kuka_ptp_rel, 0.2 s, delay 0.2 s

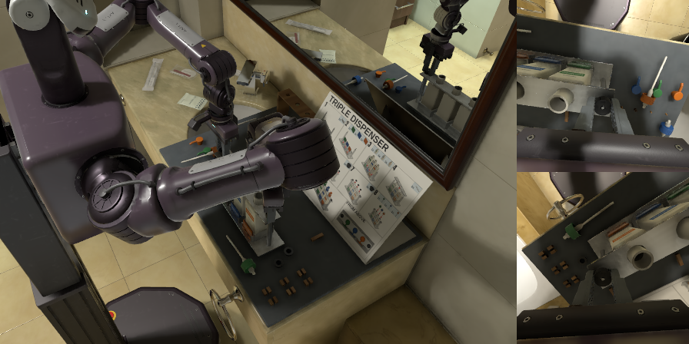R joints 117 27 -133 115 -53 9 -162, 416 -132 170, 0 0 -100, 44 90 0, 24. L joints 98 38 -111 113 -73 0 168, 415 137 169, 0 0 -100, -7 100 0, 23. Torso joints 787. Base. Camera 31 -716 1080, 35 58 -73, 87 -50 1

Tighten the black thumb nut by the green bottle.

R: PTP_REL {A1 -1.87, A2 1.31, A3 2.37, A4 -0.36, A5 -2.42, A6 -0.84, A7 15.86}
R: GRIP(14.4)
L: PTP_REL {A1 0.92, A2 0.05, A3 -1.15, A4 0.50, A5 1.11, A6 0.02, A7 -16.98}
L: GRIP(15.5)
